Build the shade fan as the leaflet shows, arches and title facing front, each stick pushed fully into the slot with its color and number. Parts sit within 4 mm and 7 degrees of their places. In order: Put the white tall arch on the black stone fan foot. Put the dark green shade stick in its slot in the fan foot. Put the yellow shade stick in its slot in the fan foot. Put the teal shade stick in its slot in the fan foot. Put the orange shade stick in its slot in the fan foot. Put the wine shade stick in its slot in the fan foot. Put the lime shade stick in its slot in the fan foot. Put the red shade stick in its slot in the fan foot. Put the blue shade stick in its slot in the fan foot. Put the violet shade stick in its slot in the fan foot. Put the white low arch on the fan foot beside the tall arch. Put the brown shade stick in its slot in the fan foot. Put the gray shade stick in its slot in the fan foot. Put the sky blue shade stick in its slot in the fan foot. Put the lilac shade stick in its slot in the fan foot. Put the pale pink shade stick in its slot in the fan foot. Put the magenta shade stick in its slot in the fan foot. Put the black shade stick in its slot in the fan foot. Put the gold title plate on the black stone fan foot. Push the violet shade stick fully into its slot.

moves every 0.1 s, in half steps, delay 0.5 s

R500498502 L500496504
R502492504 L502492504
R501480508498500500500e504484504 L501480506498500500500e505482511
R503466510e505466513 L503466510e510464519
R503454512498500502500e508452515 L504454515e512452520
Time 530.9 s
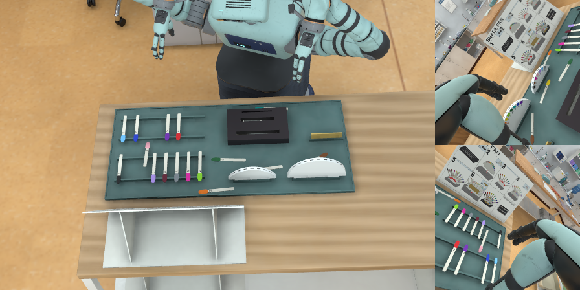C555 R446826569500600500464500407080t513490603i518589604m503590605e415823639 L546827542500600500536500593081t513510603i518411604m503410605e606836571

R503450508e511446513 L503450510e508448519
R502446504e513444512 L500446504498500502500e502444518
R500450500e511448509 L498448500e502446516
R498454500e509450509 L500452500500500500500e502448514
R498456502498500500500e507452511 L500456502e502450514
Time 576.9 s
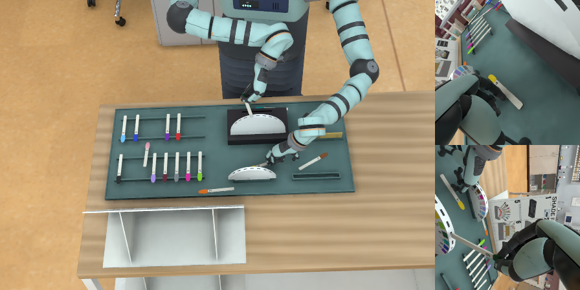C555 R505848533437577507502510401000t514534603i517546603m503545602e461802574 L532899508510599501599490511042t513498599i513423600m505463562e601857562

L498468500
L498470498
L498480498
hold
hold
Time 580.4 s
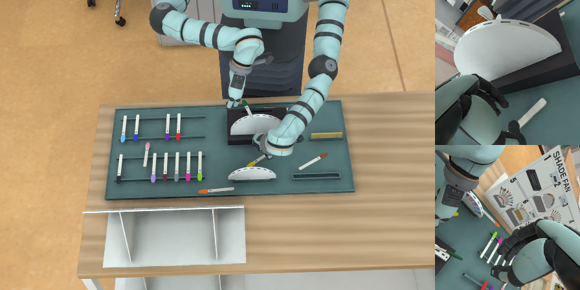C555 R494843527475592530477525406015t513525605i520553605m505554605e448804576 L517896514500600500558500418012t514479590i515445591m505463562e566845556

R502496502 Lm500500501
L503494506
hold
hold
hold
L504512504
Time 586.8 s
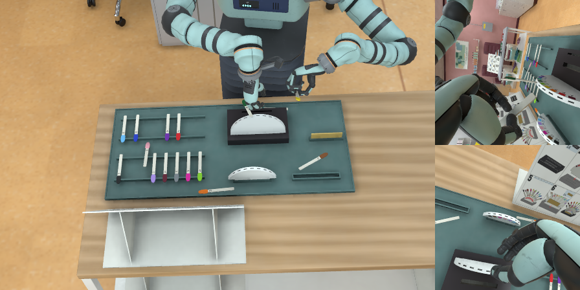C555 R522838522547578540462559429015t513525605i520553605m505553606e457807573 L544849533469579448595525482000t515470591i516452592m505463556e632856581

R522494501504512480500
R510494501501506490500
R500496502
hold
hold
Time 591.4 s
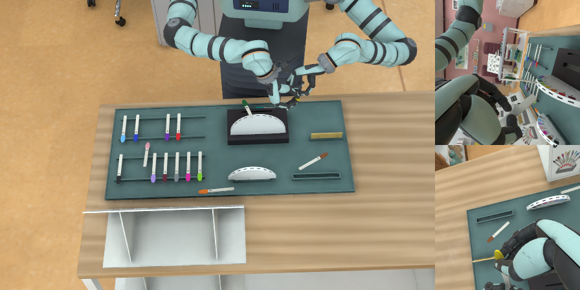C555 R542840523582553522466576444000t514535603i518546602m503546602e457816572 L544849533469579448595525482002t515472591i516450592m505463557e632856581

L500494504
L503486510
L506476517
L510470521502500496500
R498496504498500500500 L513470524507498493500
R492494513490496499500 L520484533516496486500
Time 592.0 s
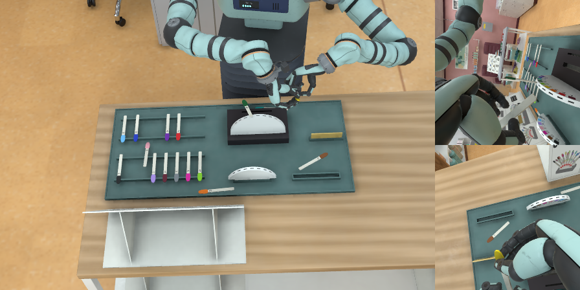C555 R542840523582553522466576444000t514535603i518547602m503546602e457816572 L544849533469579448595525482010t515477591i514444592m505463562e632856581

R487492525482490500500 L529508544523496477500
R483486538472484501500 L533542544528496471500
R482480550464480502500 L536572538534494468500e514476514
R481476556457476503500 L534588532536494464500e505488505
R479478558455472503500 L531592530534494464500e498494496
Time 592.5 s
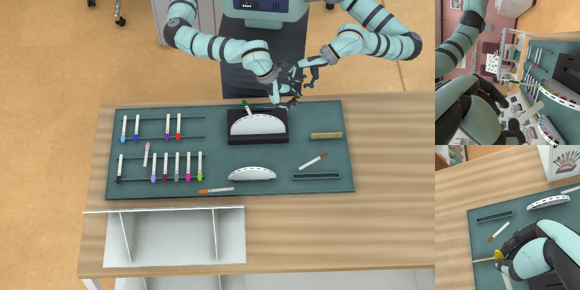C555 R542840524582553522467574441000t514535603i518547602m503546602e455816572 L548843539475584452597520486010t515477591i514444592m505463562e638846581

R467486544455472503500 L529586528532494467500
R457496525456472501500 L525572525528494471500
R458512499456472501500 L520552520521496478500
R462524477455474503500 L514532518514498486500
R473530475462478502500 L509514511507500491500
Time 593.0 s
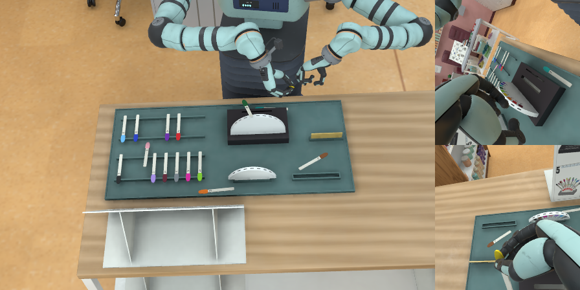C555 R537835537577562516481547414000t514535603i518547602m503546602e440818576 L559864550506598480599493493010t515477591i514444592m505463562e642839585

R482530480470482500500 L502502504502500496500
R487526490480490500500
R490524499490496499500
R494514501496498500500
hold
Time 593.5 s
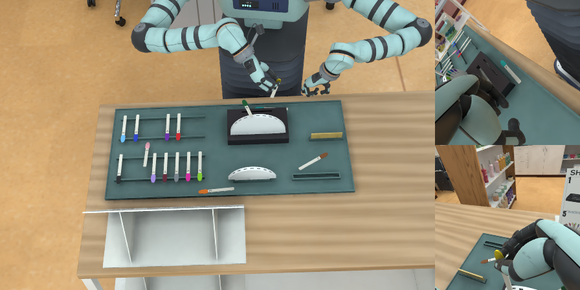C555 R526840535572569507504507400000t514535603i518547602m503546602e428832582 L565878555524597498597476493010t515477591i514444592m505463562e641839584

hold
hold
hold
hold
L498498502
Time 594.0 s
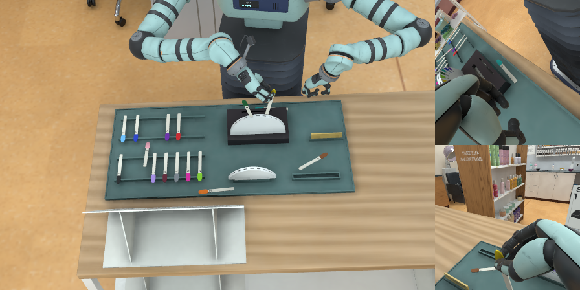C555 R524846533572569504509497401000t514535603i518547602m503546602e426839584 L564878555524597498597476493010t515477591i514444592m505463562e641839583

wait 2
R498502504504498502500 L477500505t500503500i500498500
R498506504505498505500 L455502509t499508500i499492500
R496508502505498505500 L430502514t497513500i498487499
R496506504505496505500 L409500518t498515505i498484505
R496502504504498502500 L395496520t499513507i499489507e413530435
R496500502e502510500 L387494523t500509506i500492506e401528436
R498502504 L386502525i500496503e396524445
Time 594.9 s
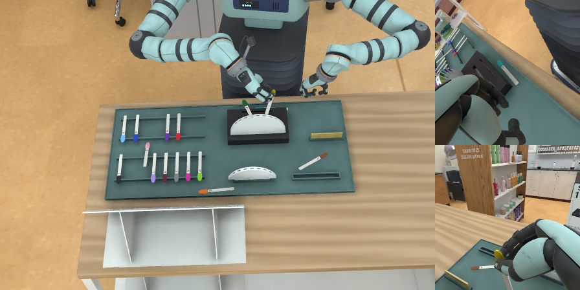C555 R524847533571570507510499401000t514535603i518547602m503546602e426838584 L560879556524597498597476493014t515479591i514442592m505463562e638841580

R500502504 L395516524t500503502e400528460
R500502502 L423534517t500501501i500499501
R500504502 L454548511
R500504502 L481546508
R500506502 L496534504
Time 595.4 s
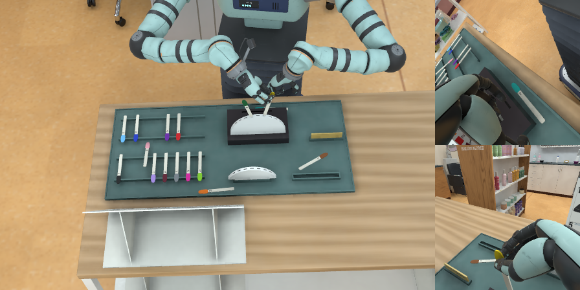C555 R524849533569572510512502401000t514535603i518547602m503546602e426839584 L528880561525597498597475493041t513497598i512424599m505463562e613847563

L500518502
hold
hold
hold
hold
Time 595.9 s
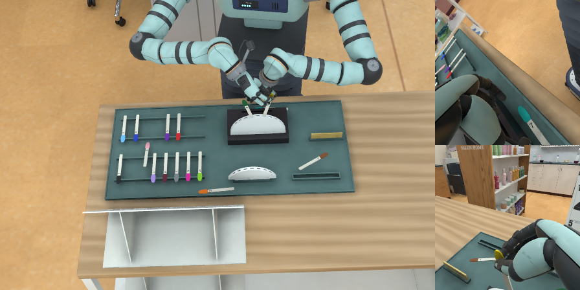C555 R523851533569572510512502401000t514535603i518547602m503546602e426840584 L519891563524597498597475493042t513498599i512423600m505463562e602856562

hold
R502496502 L502496502
hold
R502498502 L502498502
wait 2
R500502502
R498506502
R498510504
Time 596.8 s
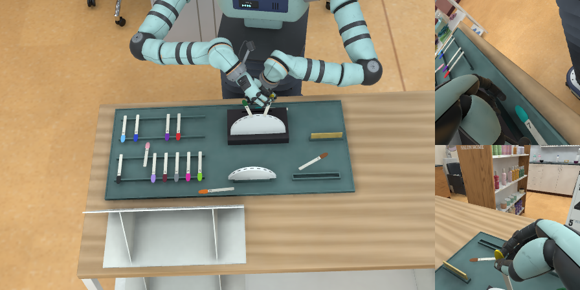C555 R524851533569572510512502401000t514535603i518547602m503546602e426840584 L520891563524597498597476493042t513498599i512423600m505463562e603857562

R496512504
R496512502
R498508502
R500506502
hold
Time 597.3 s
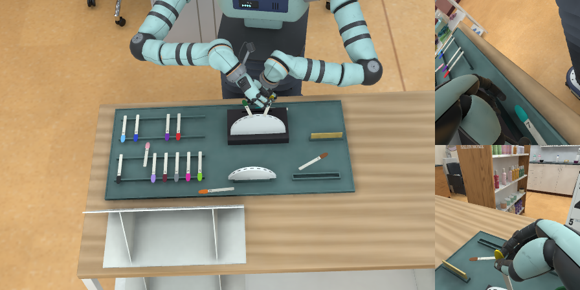C555 R523853533569572510512502401000t514535603i518547602m503546602e426841585 L520891563524597498597476493042t513498599i512423600m505463562e603857562

R500500502
hold
hold
Rt500504499i500498499 L504508500
R498498502t500501500i500499500m500499500 L508518499
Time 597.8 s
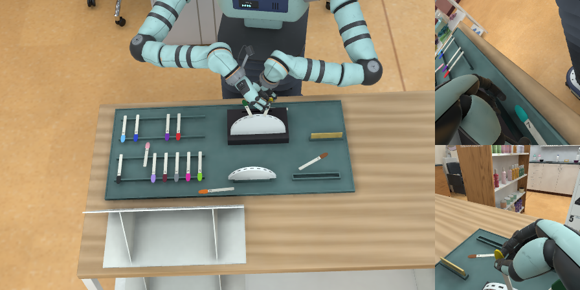C555 R523855533569572510512502401000t514535603i518546602m503546602e426843586 L520891563524597498597476493042t513498599i512423600m505463562e603857562

R492490501t500499500i500501500m500501500 L506518499
R484482500t500499500i500501500m500502500 L504518500
R480476500t500498500i500502500m500502500 L500514502
R478474501 L502510502
R471468503t500497500i500502501 L516506500
R467460504t499494501i501504502m501503502 L528500499e525506513
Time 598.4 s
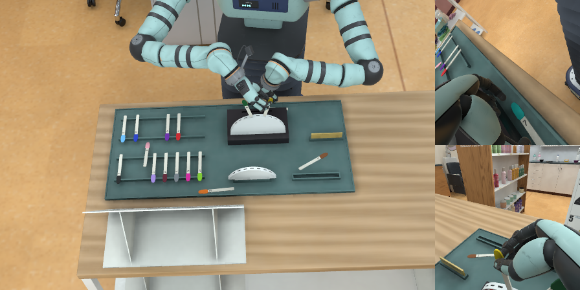C555 R521854533569572510512502401001t514534604i518547602m503547602e425843586 L521895563524597498597476493042t513498599i512423600m505463562e604859564

R463456510m501504502 L536500498
R458454513t499495501i502502502m502504502 L538500498i501503500
R465460510i501501501m501503501 L538502498
R477472507t499498500i501501501m501502501 L536500500
R489484505 L536500498
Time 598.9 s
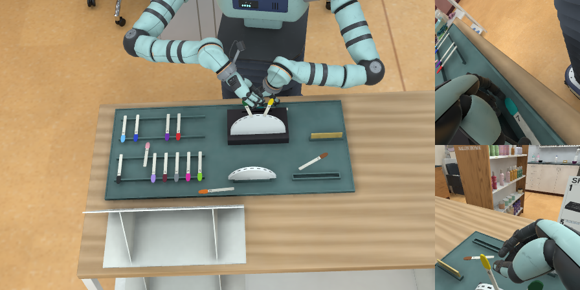C555 R513846533569572509511502401008t514530604i518551603m504549603e420837588 L525898562523597498597476493043t513498599i512421599m505463562e607861566

L538500498i500502501
L538500498
L538500498
L536502498
L536502498
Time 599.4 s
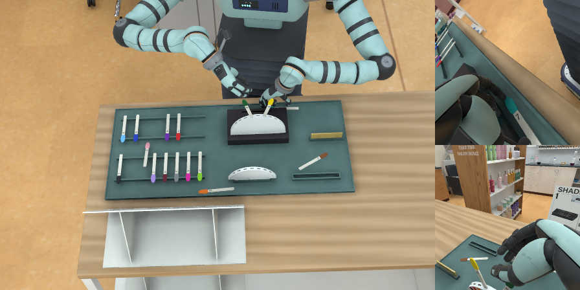C555 R506839535569572509511502401015t513526604i520553605m505553605e414832592 L533898562523597498597477493042t513498599i513424599m505463562e617860570

L538502498m500500501e526496519
L538502498e526496519
L539502496e524490519
L539502496e524488519
L539502496e524488519
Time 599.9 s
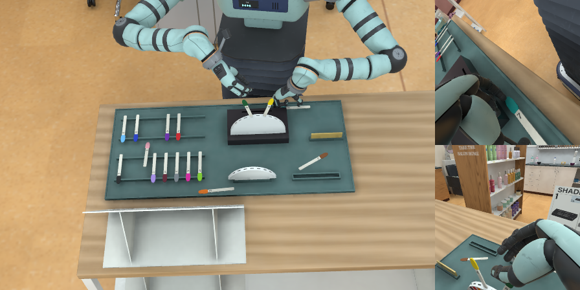C555 R506839535569572510512502401015t513525604i520553605m505553605e414832592 L544897561523597498597477493041t513498599i513424600m505463562e626857575

L534500498m500500499e520488516
L520488500e509486505
L506476501
L498468502500500498500i500499500
L494470503
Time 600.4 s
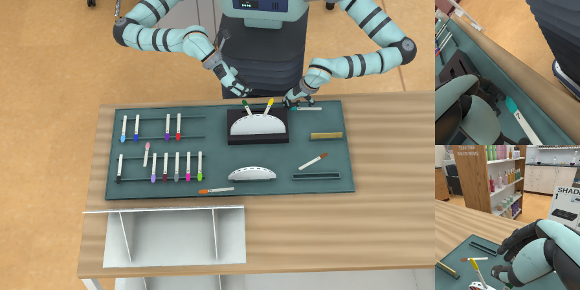C555 R506839535569572510512502401015t513525604i520553605m505553605e414832592 L553897560523597498597477493042t513498599i512423599m505463563e634854581

L496480504
hold
hold
hold
L509496505501500506500
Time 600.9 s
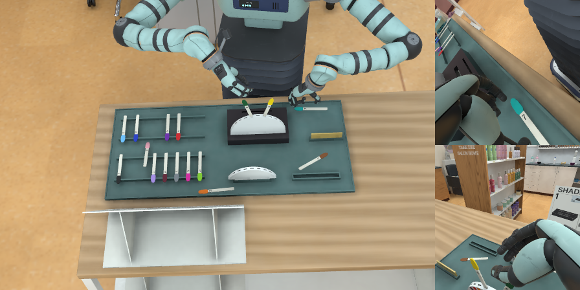C555 R506839535569572510512502401015t513525604i520553605m505553605e414832592 L555892560524597498597476493041t513498599i513424600m505463562e635850580

L519494508502500514500
L531492512501498522500
L539490513501498526500
L535496512499498524500
L527506509500498520500
L513516506501500512500
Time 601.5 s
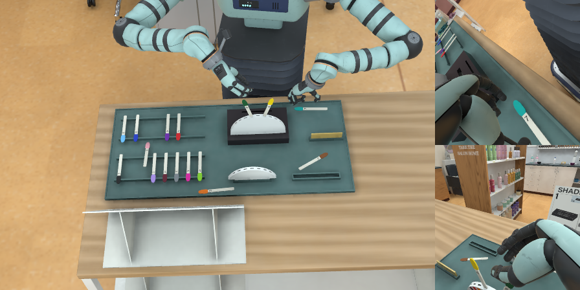C555 R506839535569572510512502401015t513525604i520553605m505553605e414832592 L556891561521598499598479493042t513498599i513424600m505463562e638849584

L504518502501500506500
L500510502
L498502504
hold
hold
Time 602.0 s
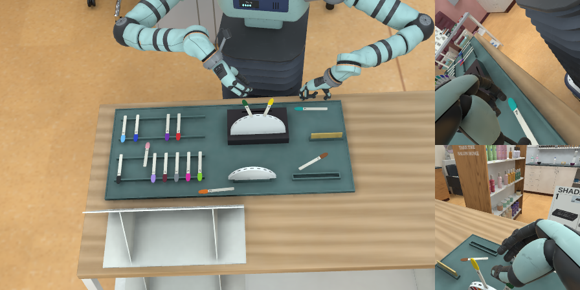C555 R507839535569572510512502401015t513525604i520553605m505553605e414832592 L564891563500600499600500494042t513498599i513424600m505463562e648848599

L500512502e494520501
L498528502
L498526500
L500518500
L499510492
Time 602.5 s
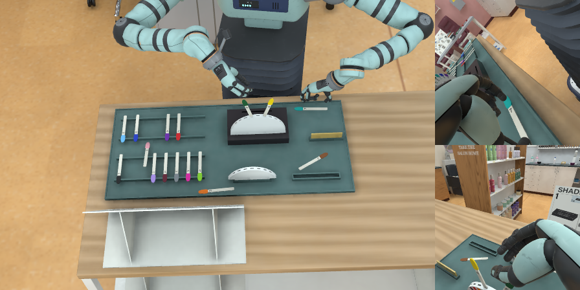C555 R506839535569572510512502401015t513525604i520553605m505553605e414832592 L564894563498600500600502494042t513498599i513424600m505463562e648849600

L498502482
L497502475
L499500474
L500490484t495500501
L500476498t494500501
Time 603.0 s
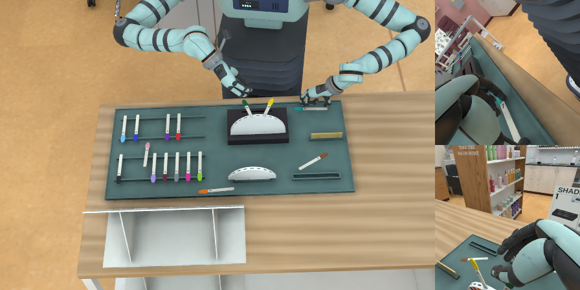C555 R506839535569572510512502401015t513525604i520553605m505553605e414832592 L564900563498600500600502494042t513498599i513424600m505463562e646854601

L499468506498500500500t498500500
L499468510
L499480506t501500500
L500492502t501500500
hold
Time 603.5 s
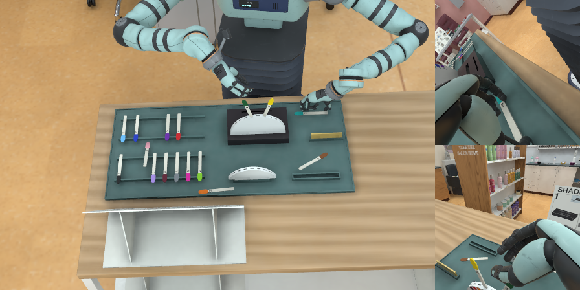C555 R506839534569572510512502401015t513525604i520553605m505553605e414832592 L563899557498600500600502494042t513498599i513424600m505463562e645853598

hold
R489498505505504495500 L498498502500510500500t500498497i500502497
R477500505511512491500 L498496502500520500500t500493492i500508491
R465502506516518486500 L496496500500530500500t501488492i501511492
R457504507520522480500 L496498500500540498500t501489494i501511495
